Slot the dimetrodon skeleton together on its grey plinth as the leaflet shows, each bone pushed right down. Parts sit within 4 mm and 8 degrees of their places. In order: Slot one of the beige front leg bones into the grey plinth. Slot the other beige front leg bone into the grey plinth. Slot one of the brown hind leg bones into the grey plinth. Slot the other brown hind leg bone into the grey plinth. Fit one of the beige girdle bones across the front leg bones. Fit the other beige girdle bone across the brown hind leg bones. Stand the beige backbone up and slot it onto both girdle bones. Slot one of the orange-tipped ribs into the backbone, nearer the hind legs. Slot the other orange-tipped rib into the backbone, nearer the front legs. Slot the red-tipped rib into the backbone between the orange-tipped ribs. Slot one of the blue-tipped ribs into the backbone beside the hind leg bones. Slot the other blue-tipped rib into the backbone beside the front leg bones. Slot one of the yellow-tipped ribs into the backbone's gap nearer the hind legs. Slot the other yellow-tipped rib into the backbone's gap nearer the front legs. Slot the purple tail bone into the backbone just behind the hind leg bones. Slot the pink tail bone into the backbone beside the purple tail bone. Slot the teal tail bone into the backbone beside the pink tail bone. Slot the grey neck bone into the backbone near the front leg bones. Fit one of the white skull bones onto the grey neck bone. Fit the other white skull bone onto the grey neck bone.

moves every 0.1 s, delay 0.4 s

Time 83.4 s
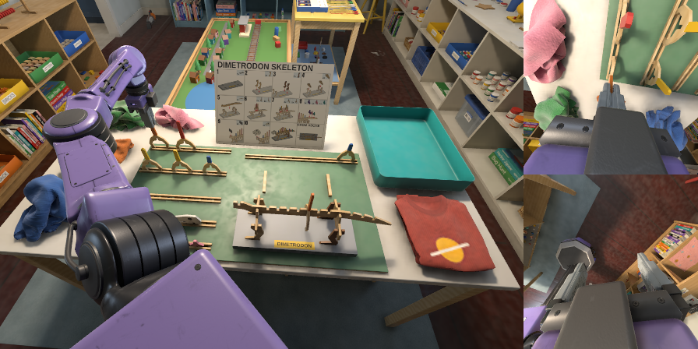C551 R661577183500600500567500426094e579513199 L403638417495600500492500400005e415578333 E547550

L540466461499479500500
L543470459498478500500
L545473458498477500500e484487484
L547476458498477499500e484479485
L548479457498477499500
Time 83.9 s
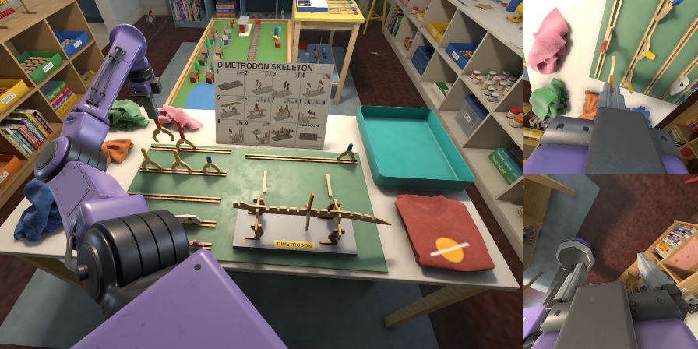C551 R661577183500600500567500426094e579513199 L416619405495600501511502401005e409588325 E547550

L550481457498478499500
L550483457498478499500
L551485457498477499500
L552487456498477499500
L552489456499477499500
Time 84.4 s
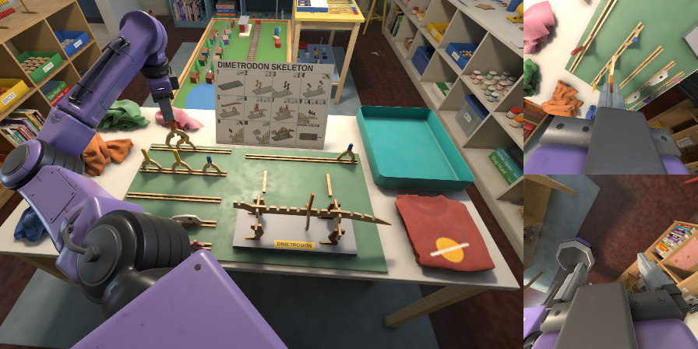C551 R661577183500600500567500426094e579513199 L436608387495600500544502410005e402584318 E547550

L553491457499477500500
L553493457499477500500
L554494458498477499500
L555497458498477499500
L555499459498477499500
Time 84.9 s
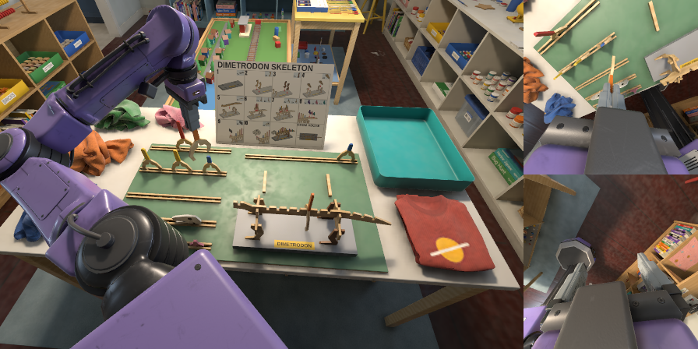C551 R661577183500600500567500426094e579513199 L457602368496600498571501430005e400576317 E547550

L556501459499478499500
L556503460499478499500
L556507462499478499500
L557511464499479499500
L556517467499482499500
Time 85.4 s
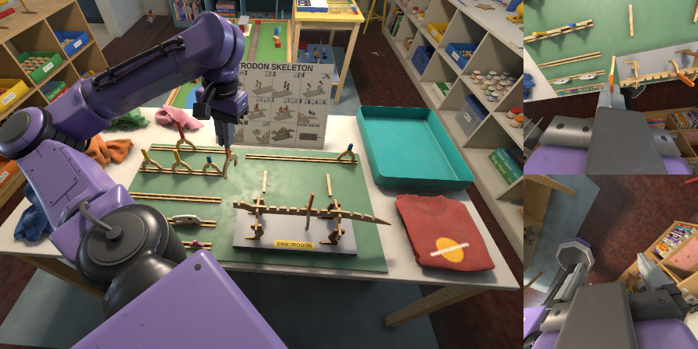C551 R661577183500600500567500426094e579513199 L481600351497600496591501459005e406572325 E547550

L554522470499487499500
L544529477
L532533484499497499500
L518531491
L508523496
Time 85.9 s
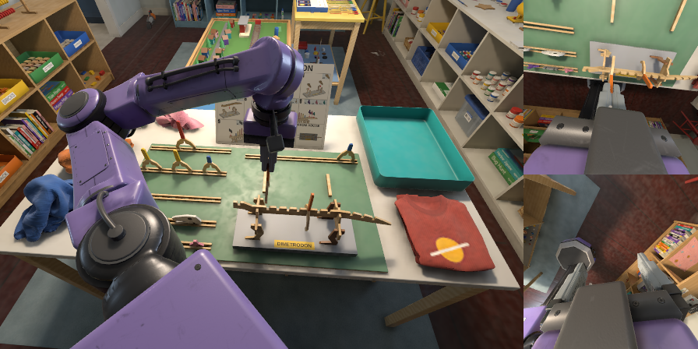C551 R661577183500600500567500426094e579513199 L505604335499600496599501488005e423572338 E547550

L502514498
L500506499500500500500
hold
hold
hold
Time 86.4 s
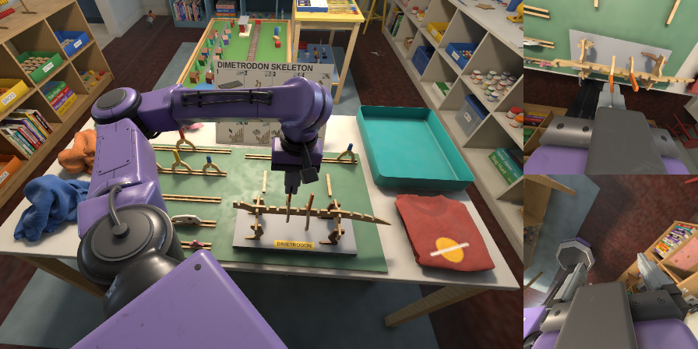C551 R661577183500600500567500426094e579513199 L515616330500600495600500492005e434574344 E547550

L500503500
L500506500
L500510499500501500500
L500513499
L500514500
L500514500
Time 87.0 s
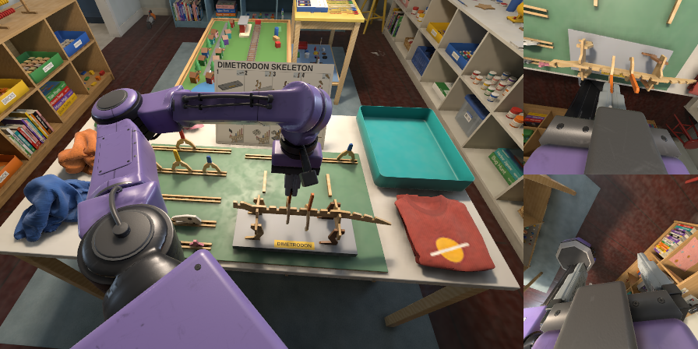C551 R661577183500600500567500426094e579513199 L516617330499600495600500492005e434575344 E547550

L500512500
L500509500
L500505500
hold
hold
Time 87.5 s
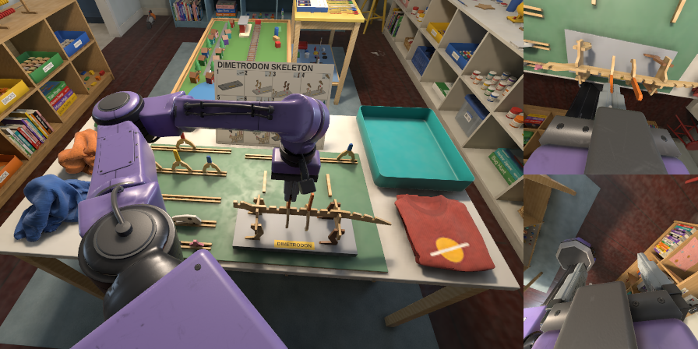C551 R661577183500600500567500426094e579513199 L516623330499600495600500491005e433576343 E547550

hold
L500503500499500500510
L500503500499500500508
L500500500
L500492500
L499482501
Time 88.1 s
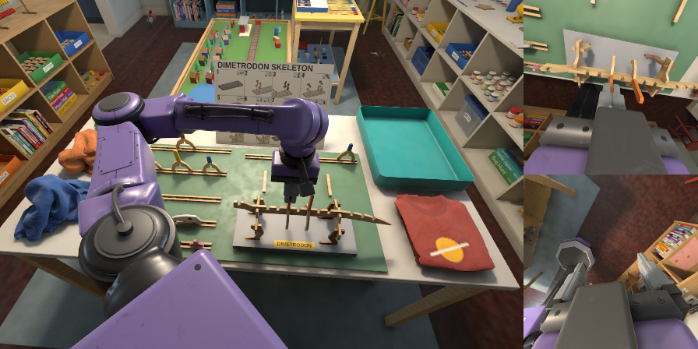C551 R661577183500600500567500426094e579513200 L516624330500600495600500491005e433576344 E547550

L496467504500503500500
L490455509501507500500
L480451519501513500500
L471454528501517500500
L462463536500520500500
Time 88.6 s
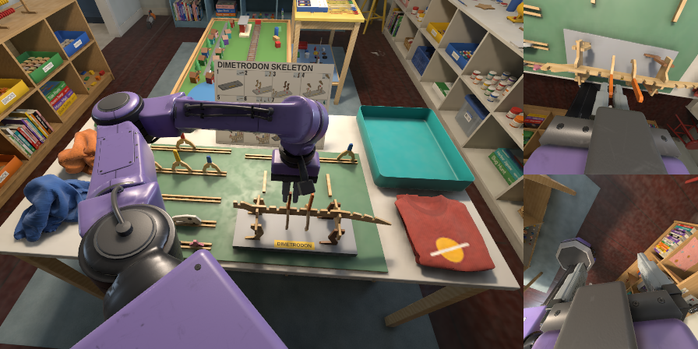C551 R661577183500600500567500426094e579513199 L515622330499600494600500491013e433576343 E547550

L457472540500522500500
L454481543500523500500
L453487545501524500500
L452492546501524500500
L452496546501523500500
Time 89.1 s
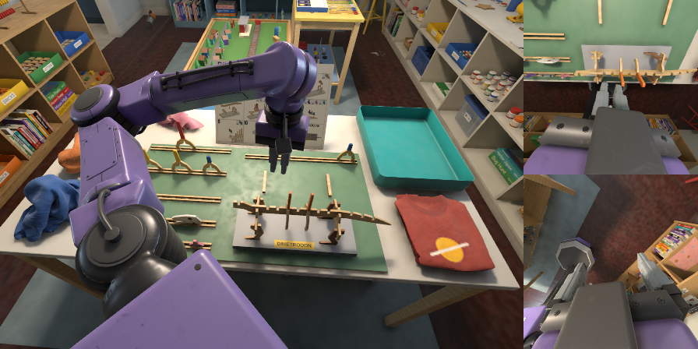C551 R661577183500600500567500426094e579513199 L507603339499600496596499473013e426571340 E547550

L451500546501523500500
L451504546501523500500
L451507546501523500500e487502486
L452510546501523500500e490502489
L452513545501523500500e492501491
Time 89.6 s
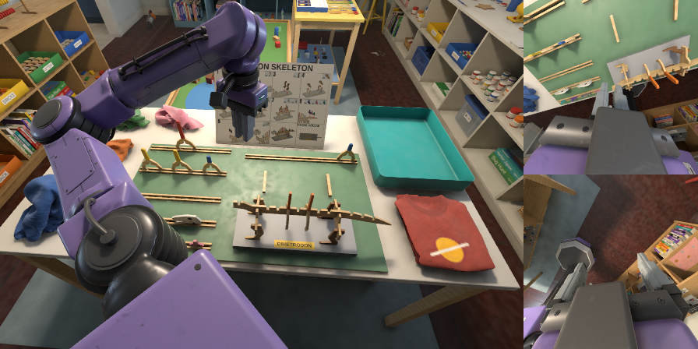C551 R661577183500600500567500426094e579513199 L487597358499600496581498441013e414572332 E547550

L452516545501524500522
L453518545502524500500
L453521544502523500500
L454524543502523500500
L455528542502523500500
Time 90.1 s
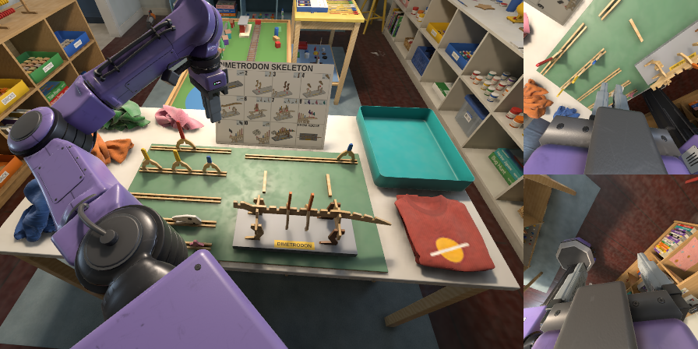C551 R661577183500600500567500426094e579513199 L466600378500600497556498417013e408573326 E547550

L457532540502523500500
L459535539502523500500
L461540537502521500500
L464544534502518500500
L472546526502512501500
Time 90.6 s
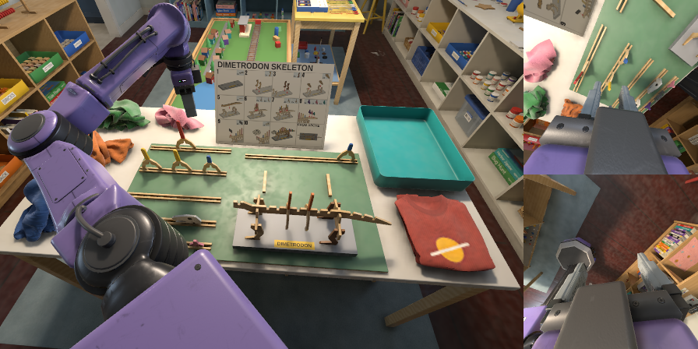C551 R661577183500600500567500426094e579513199 L447609397500600498523498403035e408575326 E547550

L480544518
L489535510
L494524504
L497513501501501500500
hold
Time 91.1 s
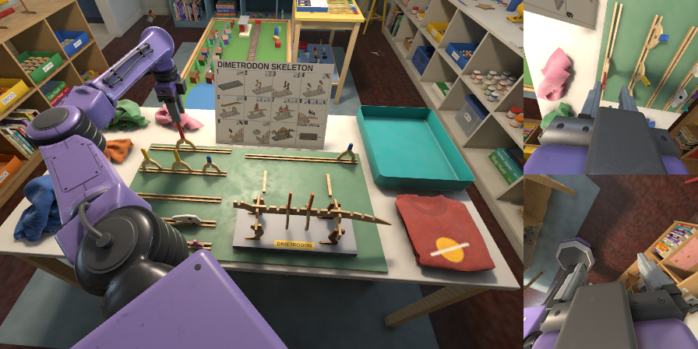C551 R661577183500600500567500426094e579513199 L431627412501600499495499400035e413575331 E547550

hold
L500500500
hold
L501500500500500500465
hold
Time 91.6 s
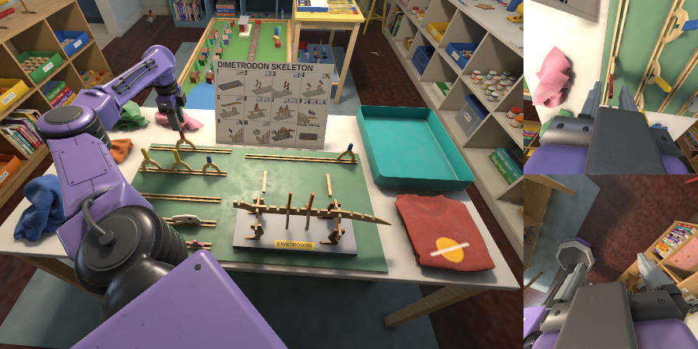C551 R661577183500600500567500426094e579513199 L428637415500600500492500400035e414575332 E547550

L500500500
hold
L500498500
L500492500
L501482499
L506467494
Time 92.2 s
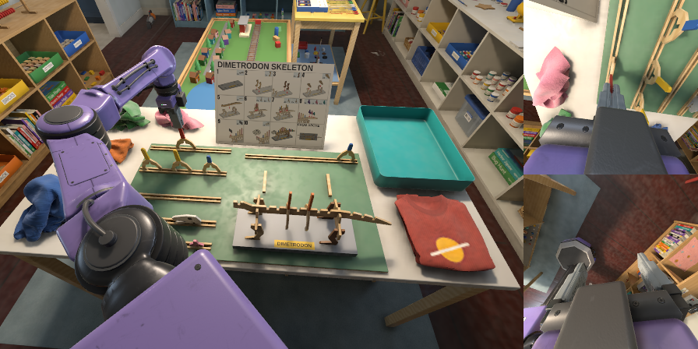C551 R661577183500600500567500426094e579513199 L428637415500600500492500400005e414575332 E547550

L514455486500498500500
L522450477500495500500
L529450469500491500500
L534455463499486500500
L537459460499481500500
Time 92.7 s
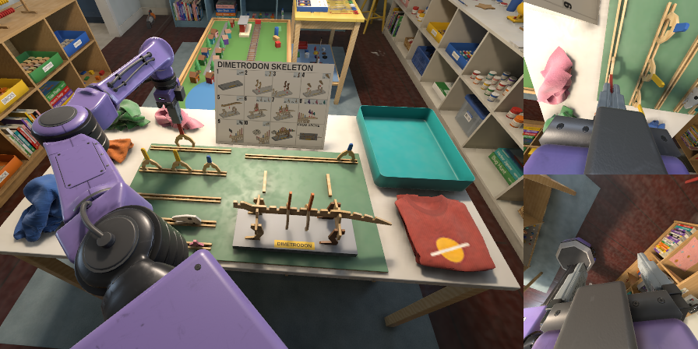C551 R661577183500600500567500426094e579513199 L429630414500600500492500400005e413575331 E547550

L539463458498478500500
L541466456499477500500
L542469455499477500500
L543471454499477500500
L543473453498476500500
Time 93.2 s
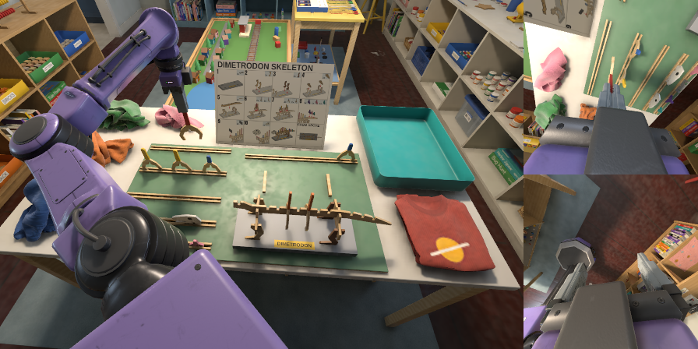C551 R661577183500600500567500426094e579513199 L443610399500600502511502401005e407576326 E547550

L544475453498476500500
L545477453499476500500
L546478453499477499500
L547480452499477499500
L548482452499477499500
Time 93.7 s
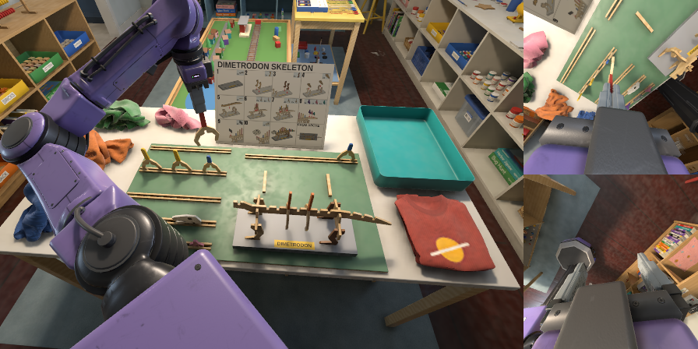C551 R661577183500600500567500426094e579513199 L461596380500600501545501411005e406574324 E547550

L549484453499476500500
L550486453499476500500
L551488454499477499500
Re501500500 L552490455499477499500e540490525
L554495456499477499500e541483522
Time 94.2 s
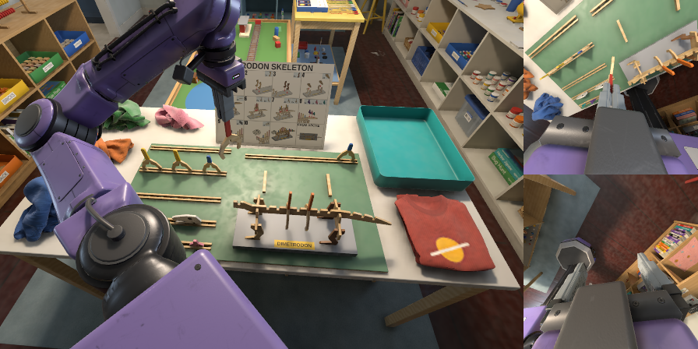C551 R661577183500600500567500426094e579513199 L481587359500600501573501432005e411571329 E547550

L555502458499476500500e543478519
L554516464500476500500e540483516
L550529471500477499500e536489512
L540545481500481499500e525501509
L528555489500485498500e516513506
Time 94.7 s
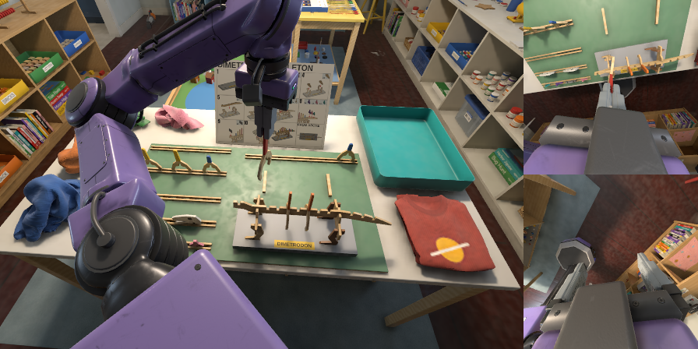C551 R661577183500600500567500426094e579513199 L503583339499600501592501461005e427568340 E547550

L516558495e505521504
L508553498499495498500e498522502
L503540499
L501528500
L500515499500500500500
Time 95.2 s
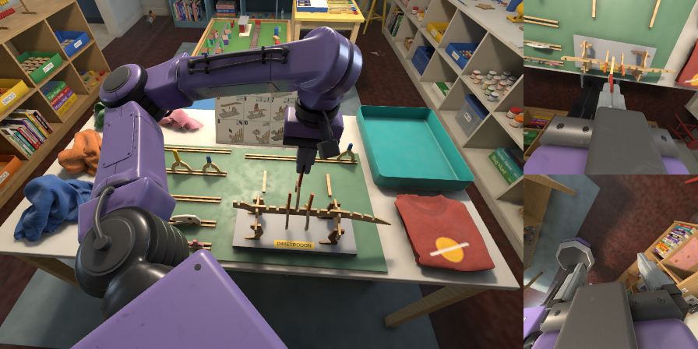C551 R661577183500600500567500426094e579513200 L521599330499600501599501490005e441564346 E547550

L500507499
hold
hold
hold
L500502501500501500500
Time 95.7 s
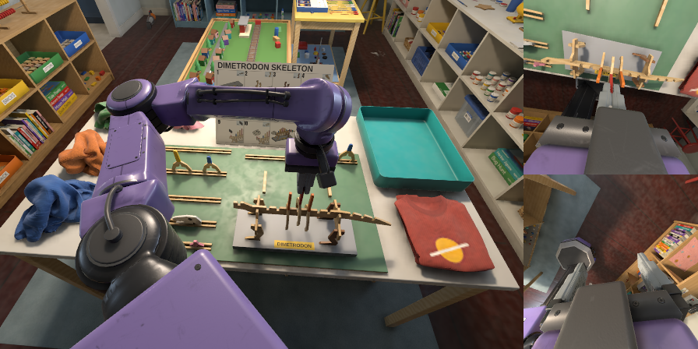C551 R661578183500600500567500426094e579513200 L522614329500600500600500493005e441571346 E547550

L500505501
L500510501
L499513500
L499514500
L499514500
L500512500
L500509500
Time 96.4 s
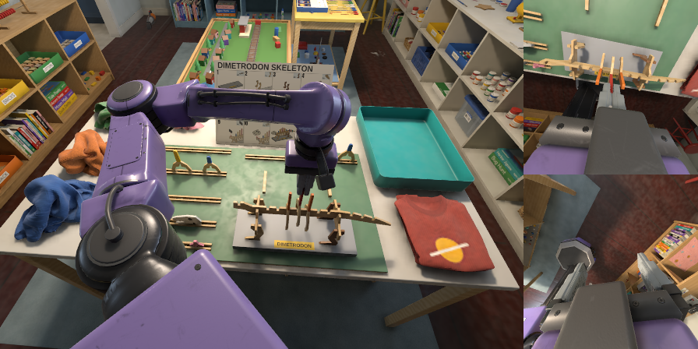C551 R661578183500600500567500426094e579513200 L522616330500600500600500492005e441572346 E547550

L500505500
hold
hold
hold
L500502500500501500510
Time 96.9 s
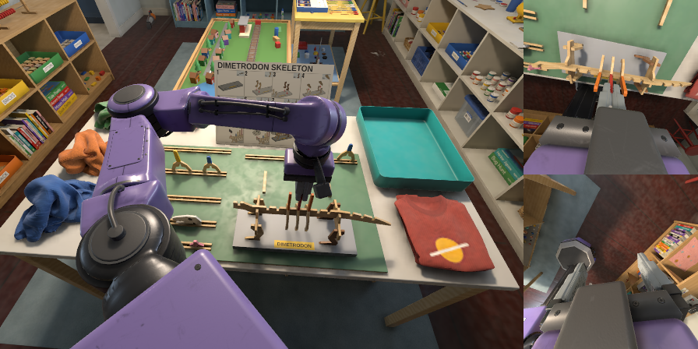C551 R661578183500600500567500426094e579513200 L522621330500600500600500492005e440574346 E547550

L500502500500501500508
L500500500
L500492500
L500482501
L503467506502504498500e503491500
